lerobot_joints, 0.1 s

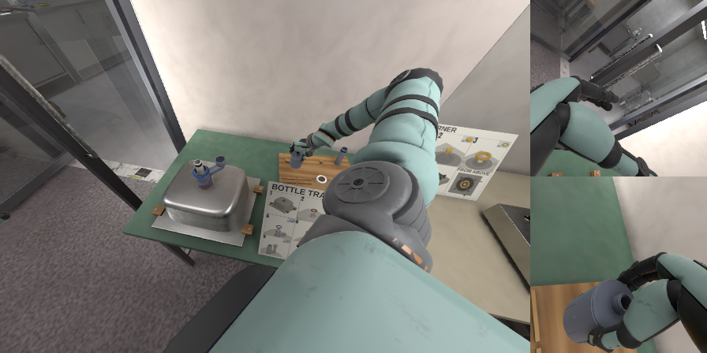R joints 55 98 -109 88 -100 -4 -148, 361 -600 137, 0 -1 -100, 99 -15 0, 52, tips 13 7 105, 18 72 105, 3 72 105. L joints 15 33 -6 131 47 -54 131, 481 147 432, 43 -90 10, -88 -39 27, 81, tips 13 10 103, 18 -89 104, 3 -89 105. Torso joints 324. Base. Head -46 49. Camera 73 -59 708, 42 -47 -78, -72 -70 4
{"right_j1.pos": 55.3, "right_j2.pos": 98.0, "right_j3.pos": -108.6, "right_j4.pos": 88.2, "right_j5.pos": -99.5, "right_j6.pos": -4.1, "right_j7.pos": -148.5, "right_grip.pos": 65, "right_thumb_x.pos": 12.9, "right_thumb_y.pos": 7.1, "right_thumb_z.pos": 104.5, "right_index_x.pos": 18.0, "right_index_y.pos": 71.6, "right_index_z.pos": 105.2, "right_middle_x.pos": 3.1, "right_middle_y.pos": 71.9, "right_middle_z.pos": 105.0, "left_j1.pos": 15.3, "left_j2.pos": 33.0, "left_j3.pos": -6.3, "left_j4.pos": 131.3, "left_j5.pos": 47.2, "left_j6.pos": -53.7, "left_j7.pos": 130.8, "left_grip.pos": 100, "left_thumb_x.pos": 12.7, "left_thumb_y.pos": 10.3, "left_thumb_z.pos": 103.3, "left_index_x.pos": 17.8, "left_index_y.pos": -89.0, "left_index_z.pos": 104.3, "left_middle_x.pos": 3.4, "left_middle_y.pos": -89.5, "left_middle_z.pos": 105.3, "t1.pos": 323.8, "forward.pos": 0.0, "left.pos": 0.0, "turn_left.pos": 0.0, "pan.pos": -46.0, "tilt.pos": 48.8}

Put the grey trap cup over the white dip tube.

{"right_j1.pos": 67.4, "right_j2.pos": 102.9, "right_j3.pos": -114.5, "right_j4.pos": 94.1, "right_j5.pos": -109.2, "right_j6.pos": 3.8, "right_j7.pos": -141.7, "right_grip.pos": 46, "right_thumb_x.pos": 13.9, "right_thumb_y.pos": 25.9, "right_thumb_z.pos": 102.5, "right_index_x.pos": 17.6, "right_index_y.pos": 60.2, "right_index_z.pos": 104.3, "right_middle_x.pos": 3.3, "right_middle_y.pos": 64.5, "right_middle_z.pos": 104.0, "left_j1.pos": 15.1, "left_j2.pos": 33.0, "left_j3.pos": -6.4, "left_j4.pos": 131.1, "left_j5.pos": 47.1, "left_j6.pos": -53.3, "left_j7.pos": 130.6, "left_grip.pos": 100, "left_thumb_x.pos": 12.7, "left_thumb_y.pos": 10.2, "left_thumb_z.pos": 103.3, "left_index_x.pos": 17.8, "left_index_y.pos": -89.0, "left_index_z.pos": 104.3, "left_middle_x.pos": 3.4, "left_middle_y.pos": -89.5, "left_middle_z.pos": 105.3, "t1.pos": 325.0, "forward.pos": 0.0, "left.pos": -0.1, "turn_left.pos": 0.0, "pan.pos": -45.9, "tilt.pos": 48.8}
